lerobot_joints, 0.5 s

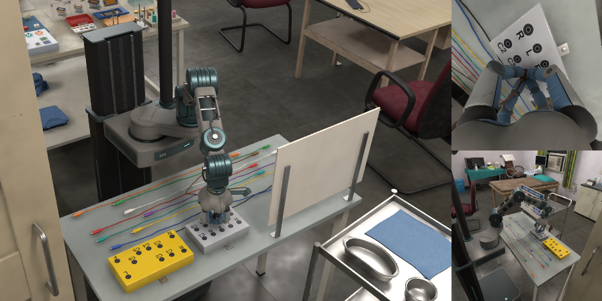R joints -39 67 39 84 -4 68 56, 548 -68 66, -17 12 -98, 17 -97 -15, 11, tips 0 -20 156, 14 0 158, 0 9 157, -17 0 155. Torso joints 579. Base. Camera 1520 -892 1289, -60 53 -60, 63 77 5
{"j1.pos": -39.2, "j2.pos": 66.6, "j3.pos": 39.2, "j4.pos": 84.5, "j5.pos": -3.9, "j6.pos": 68.0, "j7.pos": 55.5, "grip.pos": 7, "thumb_x.pos": 0.0, "thumb_y.pos": -20.4, "thumb_z.pos": 155.7, "index_x.pos": 13.5, "index_y.pos": 0.0, "index_z.pos": 157.9, "middle_x.pos": 0.0, "middle_y.pos": 9.2, "middle_z.pos": 156.7, "ring_x.pos": -16.6, "ring_y.pos": 0.0, "ring_z.pos": 154.6, "t1.pos": 578.8, "forward.pos": 0.0, "left.pos": 0.0, "turn_left.pos": 0.0}

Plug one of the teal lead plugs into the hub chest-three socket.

{"j1.pos": -47.6, "j2.pos": 78.2, "j3.pos": 23.8, "j4.pos": 96.2, "j5.pos": -7.1, "j6.pos": 56.2, "j7.pos": 54.9, "grip.pos": 26, "thumb_x.pos": 0.0, "thumb_y.pos": -30.2, "thumb_z.pos": 157.0, "index_x.pos": 30.0, "index_y.pos": 0.0, "index_z.pos": 157.1, "middle_x.pos": 0.0, "middle_y.pos": 29.5, "middle_z.pos": 156.9, "ring_x.pos": -30.4, "ring_y.pos": 0.0, "ring_z.pos": 156.7, "t1.pos": 579.3, "forward.pos": -0.1, "left.pos": 0.0, "turn_left.pos": 0.0}
